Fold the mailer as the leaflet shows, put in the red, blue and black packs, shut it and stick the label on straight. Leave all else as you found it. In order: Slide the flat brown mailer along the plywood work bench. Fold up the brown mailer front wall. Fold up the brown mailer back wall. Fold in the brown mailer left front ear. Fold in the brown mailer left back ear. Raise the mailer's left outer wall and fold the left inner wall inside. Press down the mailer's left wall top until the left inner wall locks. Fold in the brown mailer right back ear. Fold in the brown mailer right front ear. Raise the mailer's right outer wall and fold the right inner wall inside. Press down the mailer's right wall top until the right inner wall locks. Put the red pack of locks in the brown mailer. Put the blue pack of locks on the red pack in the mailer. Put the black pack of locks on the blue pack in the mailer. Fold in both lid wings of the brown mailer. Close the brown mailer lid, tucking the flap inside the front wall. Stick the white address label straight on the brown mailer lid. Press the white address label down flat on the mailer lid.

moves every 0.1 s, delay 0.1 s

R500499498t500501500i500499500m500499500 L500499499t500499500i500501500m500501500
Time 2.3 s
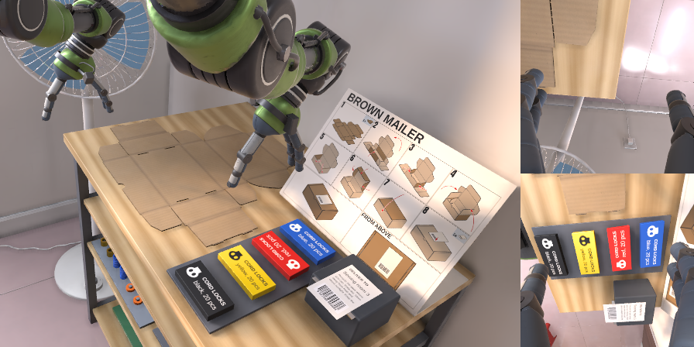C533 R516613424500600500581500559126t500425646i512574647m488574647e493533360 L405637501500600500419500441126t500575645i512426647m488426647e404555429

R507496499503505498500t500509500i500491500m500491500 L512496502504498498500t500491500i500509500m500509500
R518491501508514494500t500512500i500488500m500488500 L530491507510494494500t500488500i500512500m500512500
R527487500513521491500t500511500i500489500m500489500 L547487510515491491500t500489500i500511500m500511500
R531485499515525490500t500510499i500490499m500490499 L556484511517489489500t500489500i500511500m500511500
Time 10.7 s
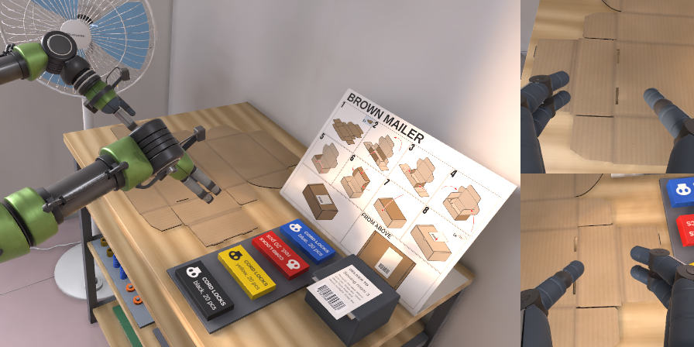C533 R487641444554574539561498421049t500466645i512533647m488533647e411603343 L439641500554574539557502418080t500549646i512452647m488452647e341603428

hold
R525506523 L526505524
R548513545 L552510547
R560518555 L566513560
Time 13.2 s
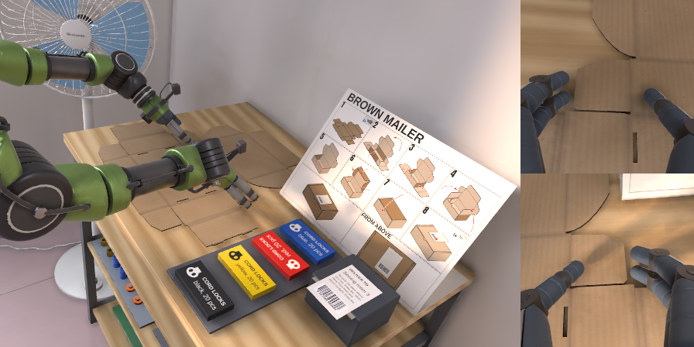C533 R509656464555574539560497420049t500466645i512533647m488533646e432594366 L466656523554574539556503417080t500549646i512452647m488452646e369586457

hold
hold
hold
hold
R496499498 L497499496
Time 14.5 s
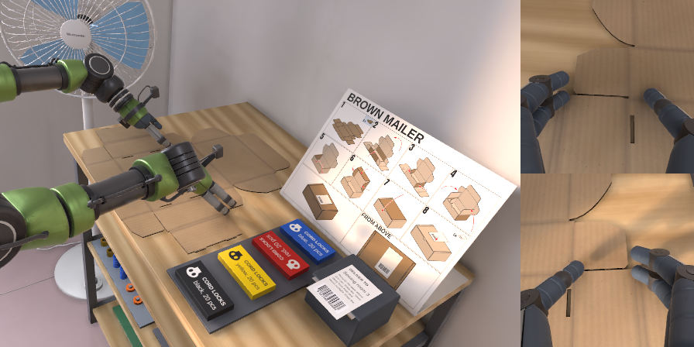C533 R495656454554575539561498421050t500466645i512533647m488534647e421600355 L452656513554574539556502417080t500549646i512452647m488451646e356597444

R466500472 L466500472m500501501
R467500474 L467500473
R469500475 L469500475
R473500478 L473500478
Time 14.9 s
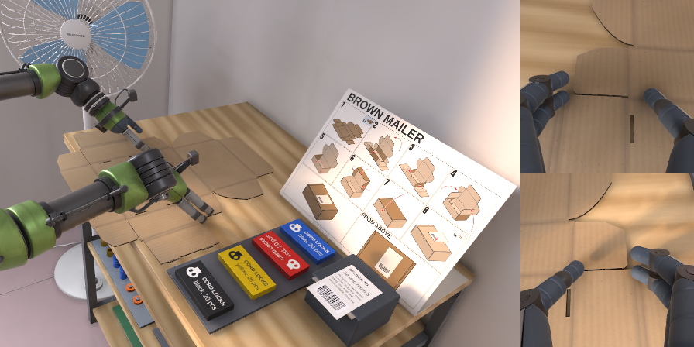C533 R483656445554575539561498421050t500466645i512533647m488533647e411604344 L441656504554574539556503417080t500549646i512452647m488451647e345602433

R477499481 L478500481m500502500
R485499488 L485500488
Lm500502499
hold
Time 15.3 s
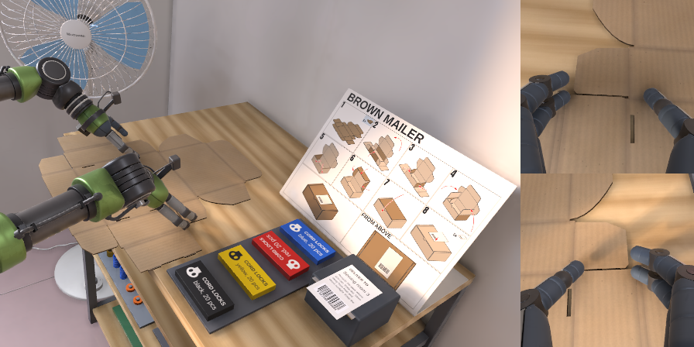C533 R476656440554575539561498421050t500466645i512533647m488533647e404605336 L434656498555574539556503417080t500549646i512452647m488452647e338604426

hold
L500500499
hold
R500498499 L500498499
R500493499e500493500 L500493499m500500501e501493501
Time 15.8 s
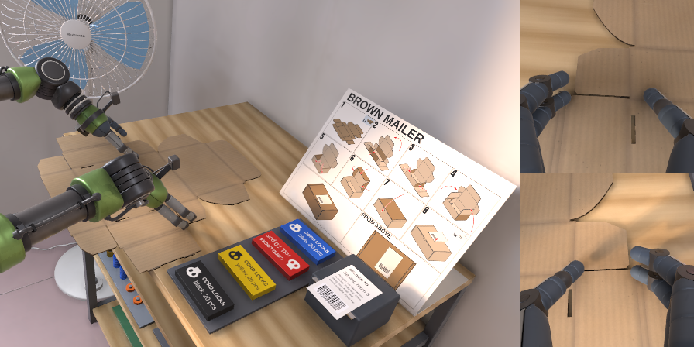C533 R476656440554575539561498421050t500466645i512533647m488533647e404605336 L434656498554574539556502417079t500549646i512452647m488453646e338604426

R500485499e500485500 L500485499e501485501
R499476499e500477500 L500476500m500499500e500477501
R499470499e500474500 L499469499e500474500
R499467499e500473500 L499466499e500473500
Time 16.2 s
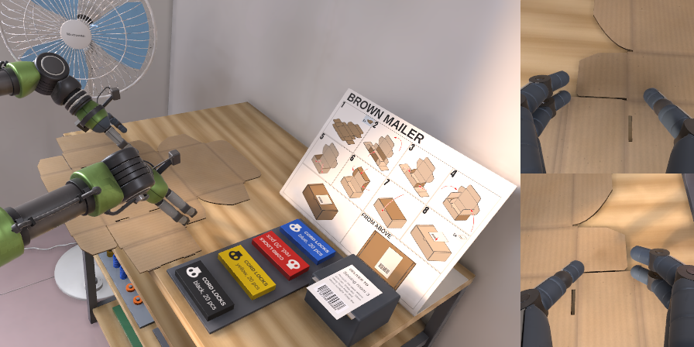C533 R476652440554575539561498421049t500466645i512533647m488533647e404601335 L434652498554574539556502417080t500549646i512452647m488452647e338600426

R500469499e500473500 L499469499e500473500
R500472500e500473501 L500472500e501473501
R500474500e500473501 L500474500e501473501
R500473500e500473500 L500473500e501473501
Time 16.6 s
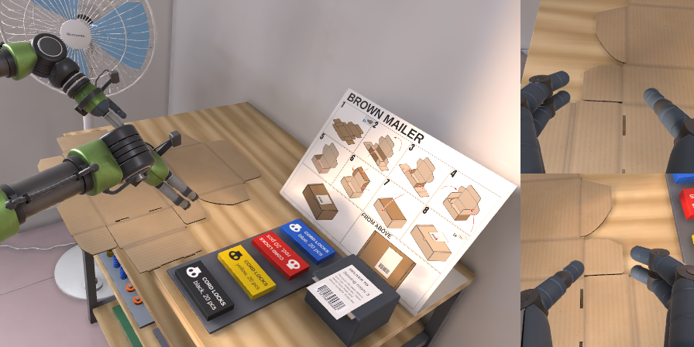C533 R476641439554575539561498421049t500466645i512533647m488533647e404592335 L433641498554574539556502417080t500549646i512452647m488452646e337591425

R499473499e500473500 L499472499e500473500
R499472499e500473500 L499472499e500473500
R499473499e500473500 L499473499e500473500
R499475499e500473501 L499475499e501473501
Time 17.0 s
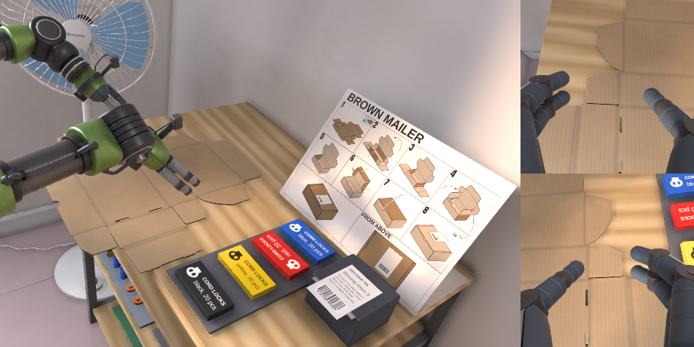C533 R476632440554575539561498421049t500466645i512533647m488533647e404582335 L434632498554574539556502417080t500549646i512452647m488452646e337582425

R500480499e501474501 L500480499e501473501
R500488499e501482501 L500487499e501482501
hold
hold
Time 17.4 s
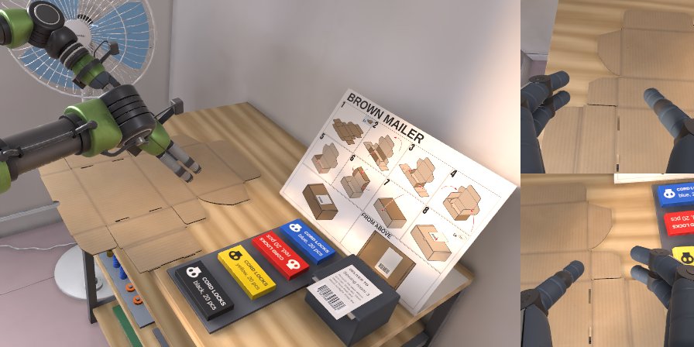C533 R476625440554575539561498421049t500466645i512533647m488533647e404574336 L434625498555574539556502417080t500549646i512452647m488452646e338573426

hold
R521494493499503490500 L504503490501506502500m500501500
R542490487497506479500m500501500 L509508481502512504500i500501500
R557486481496507472500 L513513471503519507500t500496500i500504500m500504500
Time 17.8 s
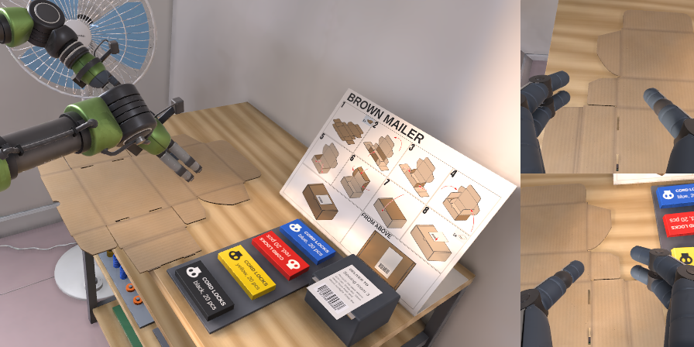C533 R477625439556574539560496420049t500466645i512533647m488533647e404573336 L434625498555574539555503417080t500549646i512452647m488452646e338573426

R559483478495507469500 L514516465504523508500t500498500i500502500m500502500
R556480476494507469500 L513521457504527509500t500494500i500505500m500505500
R553477475493506468500t500499500i500501500 L510525451503529510500t500500499i500501500m500501500
R549473475492505468500 L506530447501531511500i500499500
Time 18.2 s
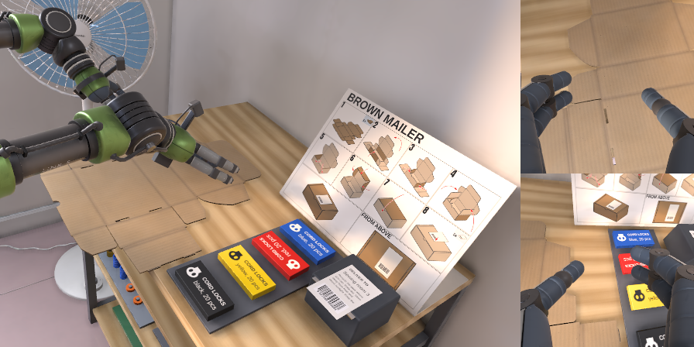C533 R497619432580553529548473417050t500466645i512533647m488534647e405573336 L438631486556578528532511406075t500546646i512455647m488455646e340572427

R546470476491504467500 L501533445499531512500t500501500i500499500
R541468477490503467500 L496533446497530512500
R537466479489502467500t500499500i500501500m500501500 L492531450496528512500i500501500
R532465480488501467500 L489528455495524511500
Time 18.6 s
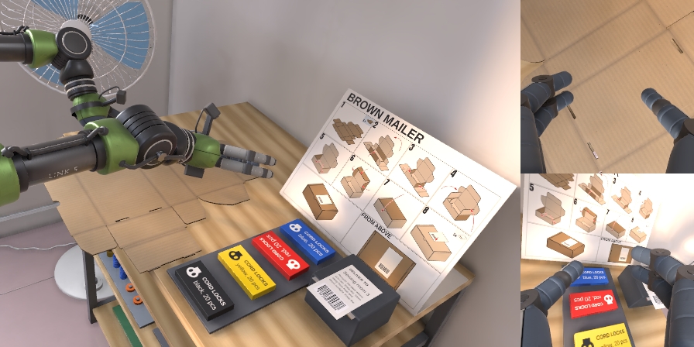C533 R514609423595522521529448419051t500465645i512533647m488534647e406573337 L439642468552585509495513401074t500546645i512455647m488456646e345571428

R527463483488501466500 L489523461495520509500
R521463486487499466500 L491515474496514506500
R516463489486498466500t500499500i500501500m500501500
R511464492485497467500
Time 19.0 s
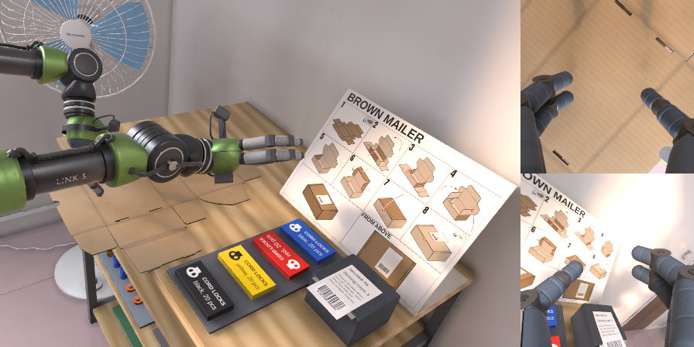C533 R524596417597486519504430429052t500465645i512534647m488534647e407573337 L435651454543590493470506405073t500546646i512456647m488456646e349571429

R506465496484496467500 L499500499
R500468500483495467500
R496471504482494467500t500499500i500501500m500501500
R491474507482492468500
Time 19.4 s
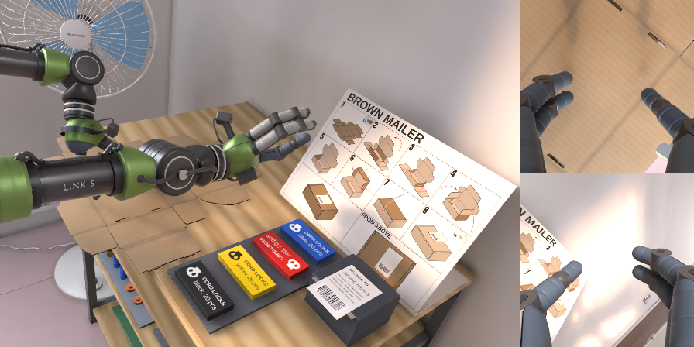C533 R527584416585456530478420444053t500464645i512535647m488535647e409573338 L435652453542590491467505406073t500546646i512456647m488456646e350570430

R486478510482491468500
R481483513481489469500
R478488515481489469500t500499500i500501500
R475492516481488470500
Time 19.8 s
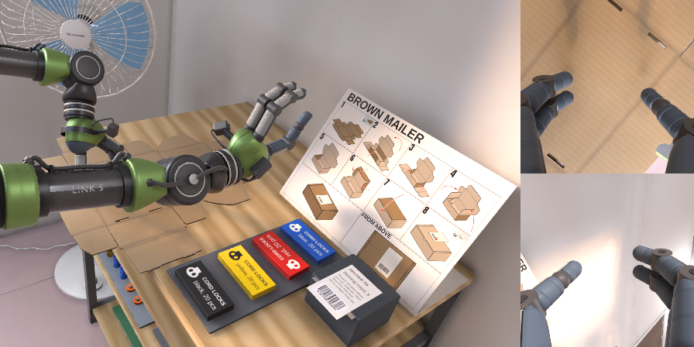C533 R522576419560437549453422458055t500463645i512535647m488535646e411573339 L435652453542590491467505406073t500546646i512456647m488456646e350570430

R472497517481487471500m500501500
R469503516481486472500i500501500
R468507515481485472500
R467512514481484473500
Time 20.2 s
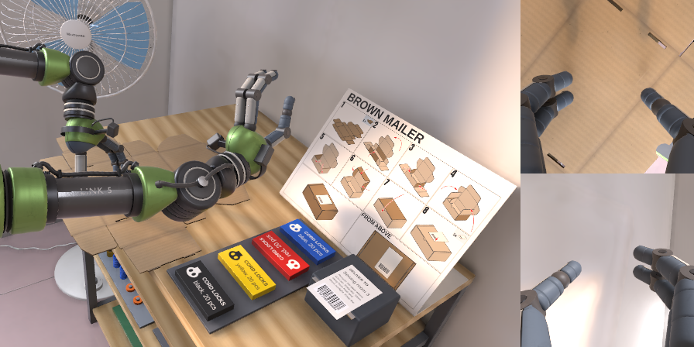C533 R513574426529436571434433467056t500463645i512536647m488536646e413573339 L435652453542590491467505406073t500546646i512456647m488456646e350570430

R466515512481484474500t500499500i500501500m500501500
R466520509482483475500
R466522506482483476500
R467525502482482478500
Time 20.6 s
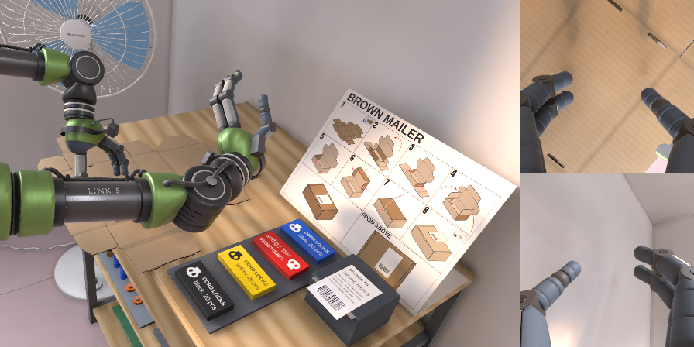C533 R501580431496451587421448467057t500462645i512536646m488536646e415572340 L435652453542590491467505406073t500546646i512456647m488456646e350570430

R467527499482482479500i500501500m500501500
R469529495482482480500
R471530492482482480500
R473531489483482481500
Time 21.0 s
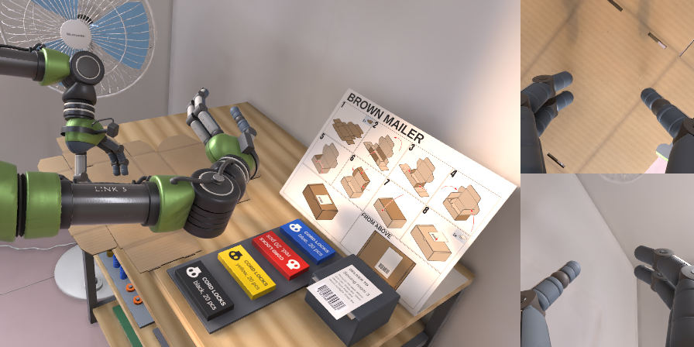C533 R489590432468475591417460460058t500462645i512537646m488537646e417572340 L435652453542590491467505406073t500546646i512456647m488456646e350570430

R475532485483481482500t500499500i500501500m500501500
R477533481483481483500
R480531479483482485500
R486522483488488490500
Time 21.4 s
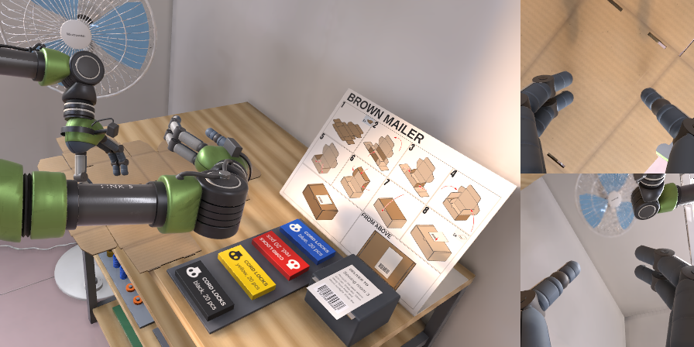C533 R480601428446503584420468450059t500462645i512538646m488538646e419572340 L435652453542590491467505406073t500546646i512456647m488455646e350570430

hold
R496503496498497498500
R498500499499499499500
hold
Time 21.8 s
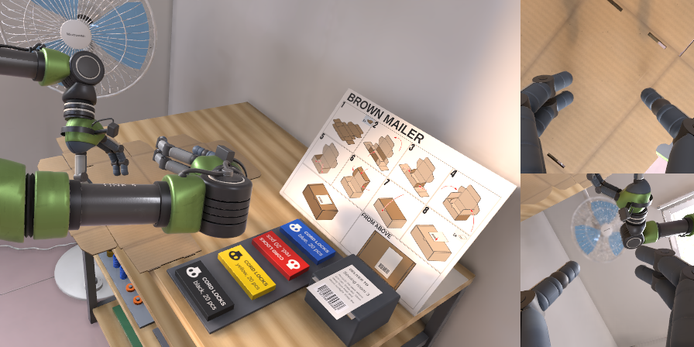C533 R477607423439516577423469445059t500461645i512538646m488538646e419572340 L435652453542590491467505406073t500546646i512456647m488456646e350570430

hold
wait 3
R499499501
hold
hold
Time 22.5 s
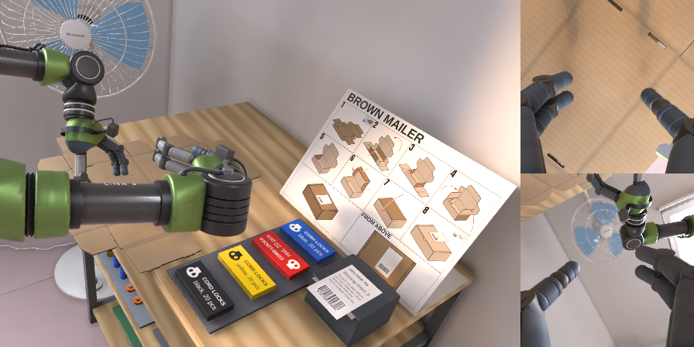C533 R476607423438517577423469445059t500461645i512538646m488538646e419572340 L435652453542590491467505406073t500546646i512456647m488456646e350570430

hold
L499507500m500501500
L499514500t500499500i500501500
L499515500501501500500
L499511499
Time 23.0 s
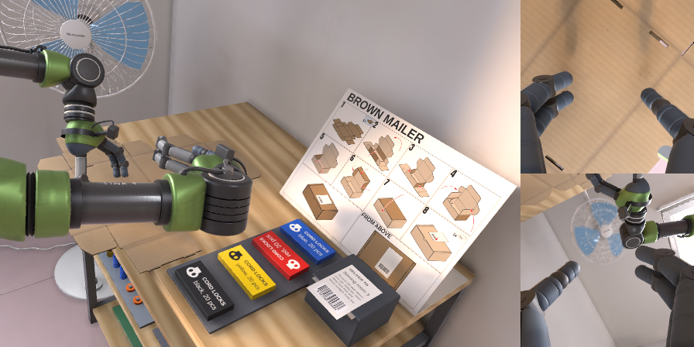C533 R476607424438517577423469445059t500461645i512538646m488538646e419572340 L435654453542590491467505406073t500546646i512456647m488456646e350570430

L499504499503500497500
L498501498506500493500
R498499499 L496500497510500486500
L494500496514500481500t500499500
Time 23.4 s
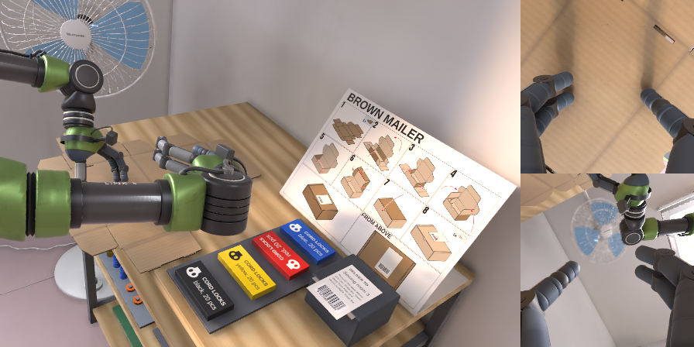C533 R476607424438517577423469445059t500461645i512538646m488538646e419572340 L435656453544590493467509406072t500546645i512456647m488456646e349570429

L493500495518500476500
L492500494521499474500
L492500494522499472500
L492500494522500471500t500499500
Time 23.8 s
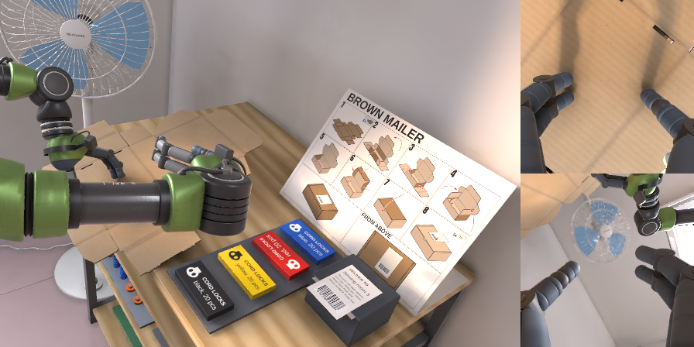C533 R476607423438517577423469445059t500461645i512538646m488538646e419572340 L433656452565576507472533410072t500545645i512456647m488456646e336573420

L493500495522500471500
L493501495521500473500
L493502495520499474500t500498500
L493503496519499475500
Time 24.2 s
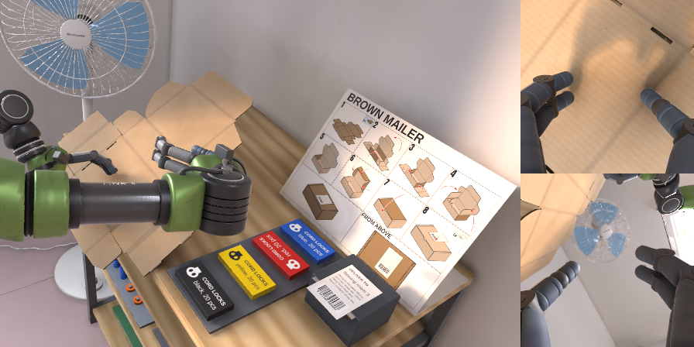C533 R476607423438517577423469445059t500461645i512538646m488538646e419572340 L432655450586546522488560421072t500545645i512456647m488456646e324573413

L493503496519499477500
L494503498518499479500t500499501
L496503499513499485500
hold
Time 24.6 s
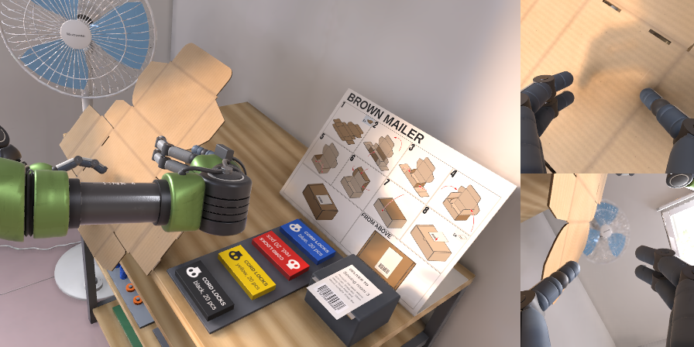C533 R476607424438517577423469445059t500461645i512538646m488538646e419572340 L430655449595515529508575435071t500545645i512456647m488456646e323573412

L499500501503500497500
hold
hold
hold
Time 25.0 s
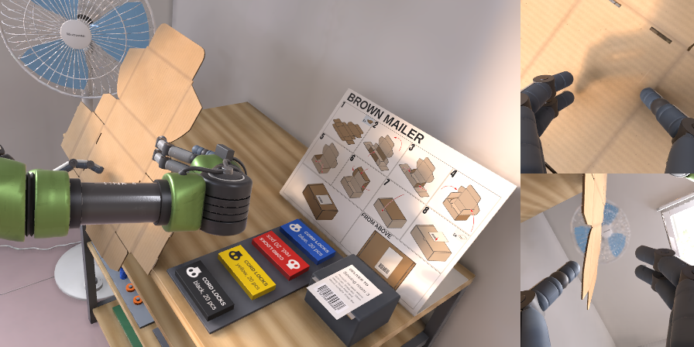C533 R476607424438517577423469445059t500461645i512538646m488538646e419572340 L429656449595506530514578439072t500545646i512456647m488456646e325573414

hold
L500499500t500498499
R493499508
R480499526501500500500
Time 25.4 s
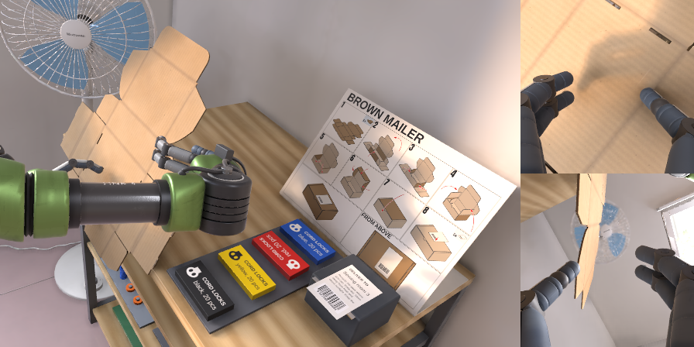C533 R476607424438517577423469445059t500461645i512538646m488538646e419572340 L429656449595506530514578439072t500545646i512456647m488456646e325573414

R467499542t500502500i500499500m500499500
R459499551t500507500i500495500m500495500
R461498546t500501500i500499500m500499500
R470497531501501499500t500510498i500492499m500492499 L500499501500500501500
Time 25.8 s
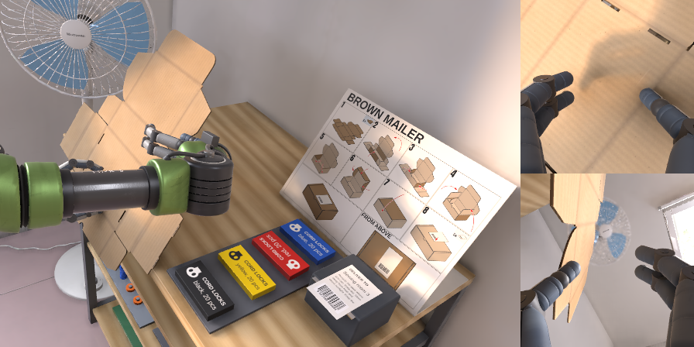C533 R468607435438516577423470444056t500463645i512537646m488537646e416572341 L429656449595506530514578439071t500544645i512456647m488456646e325573414

R480496515503501497500t500518496i500485498m500485498 L501498501498500503500t500500501
R488496503505500494500t500527491i500478495m500478495 L502498501495501506500
R494499499506500492500t500499502i500500501m500500501 L503497502491502510500
R501504501506500492500t500491504i500504502m500504502 L504497503488503513500
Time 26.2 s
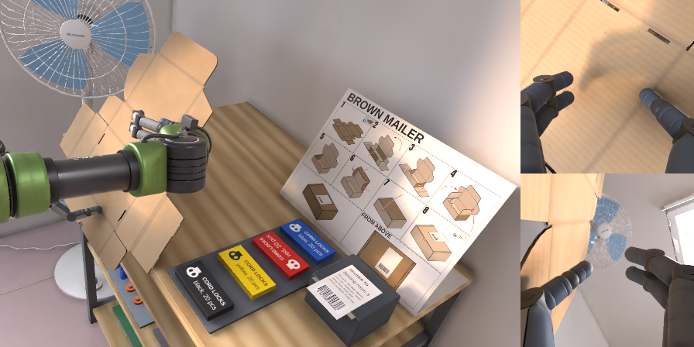C533 R460606444439516578422473444026t500480642i512523645m488523645e412573341 L429656449595510529511577437071t500544645i512456647m488456646e324573413

R507510505506501492500t500488505i500507503m500507503 L504497505485504515500
R511517509506500492500i500501501m500501501 L504498506482505516500
R512524509506500492500 L504500507478506518500t500501500
R511531508507500491500 L504501508474507519500
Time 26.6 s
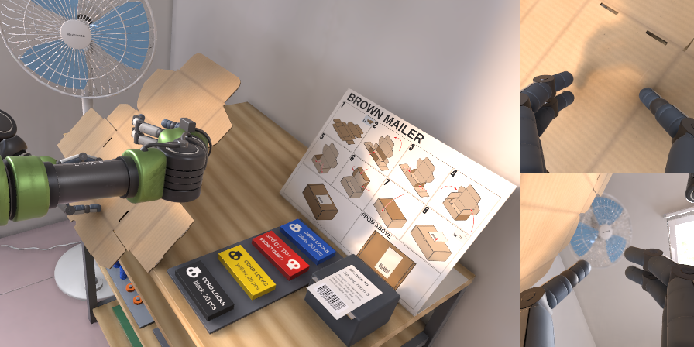C533 R461609445441517579419485443036t500473645i512527647m488527647e414572342 L431655450593530521495567425071t500544646i512456647m488456646e324573412

R507537505507501490500 L504502508472507520500
R502540501507501490500 L504502508470506521500
R496540497507501490500 L504502507472505520500
R492538494507500489500 L503503505476503518500t500501500
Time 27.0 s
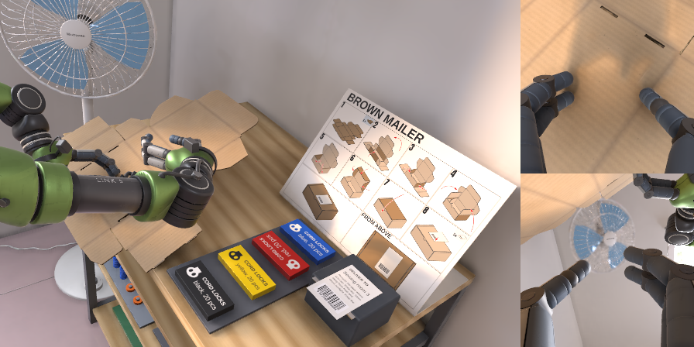C533 R465621447443517580418499442036t500473645i512526647m488526647e421570347 L432656452584554500477537410071t500544646i512456647m488456646e334573420

R487533491509500487500 L502504503483501513500
R481526486511500483500 L500504501490500508500t500501500
R476519482513501481500
R474514481513501482500 L498504498
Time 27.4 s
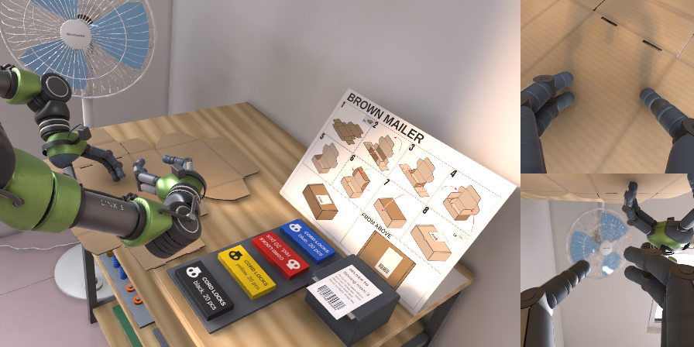C533 R461633445445517582420516443036t500473645i512526647m488526647e425569350 L433656454574566485470511405071t500545646i512456647m488457646e344571429

R481507486510500487500 Lm500499501
R494499496504499497500 L498504498
R508493506496499507500 Lt500501500
R519488514490500514500
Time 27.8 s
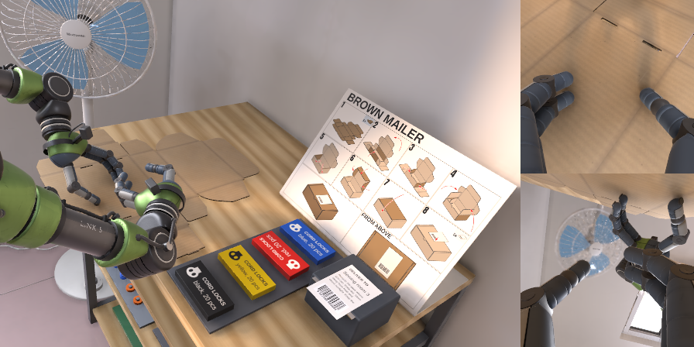C533 R454636440448516584423535446036t500473645i512526647m488526647e423570349 L433656454573566484470510405071t500545645i512456647m488456647e344571430

R523491518484500516500t500497500i500503500m500503500
R523499519479501513500
R520505516479502508500
R513505509486502504500
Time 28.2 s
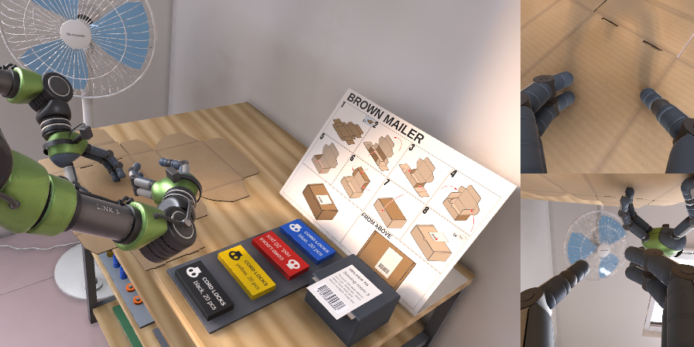C533 R461634445445519581420513442039t500471645i512528647m488528647e425569350 L433656454573566484471510405071t500545645i512456647m488457647e344571430

R506503504493501501500
R501500501 Lm500498500
hold
hold
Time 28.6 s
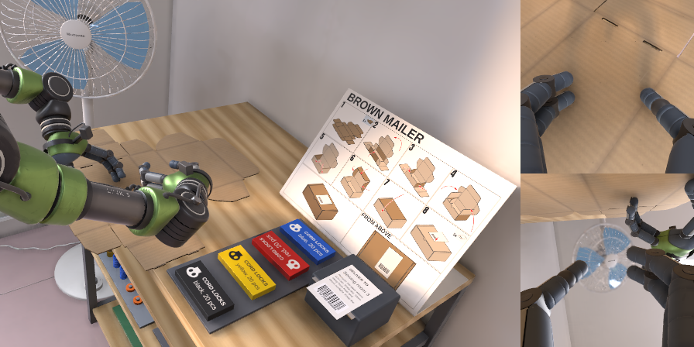C533 R465635447445527579419503442041t500470645i512529647m488529647e426568351 L433656454573566484471510405071t500545645i512456647m488457647e344571430

R499508505497500499500t500498500i500502500m500502500
R499517510494499497500
R498524510490500493500
R497526506489503487500
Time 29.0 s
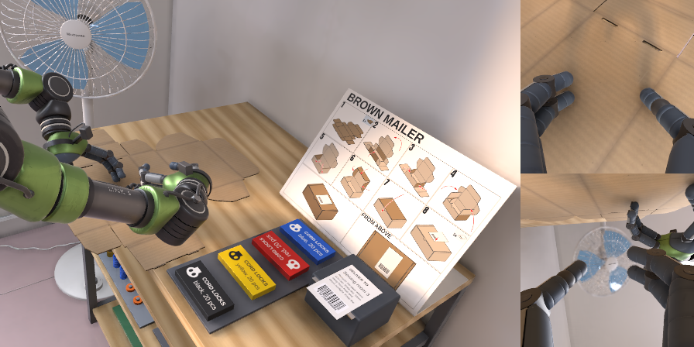C533 R464638449445530578419502442044t500469645i512530647m488530647e428568353 L433656454573566484471510405071t500545645i512456647m488457647e344571430

R495524503494506477500
R493520502500507469500
R492518501504505471500
R494517501505504477500 Lm500497501
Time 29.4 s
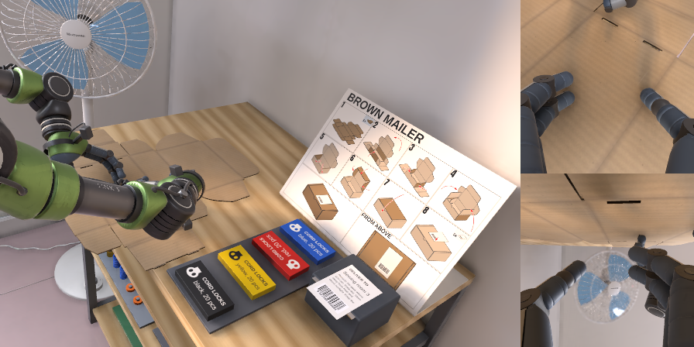C533 R464647451458548577418516445045t500468645i512531647m488531647e423569352 L433656454573566484471510405071t500545645i512456647m488457646e344571430

R498517500
R500515500502502493500
R501512500
R500509500500500499500
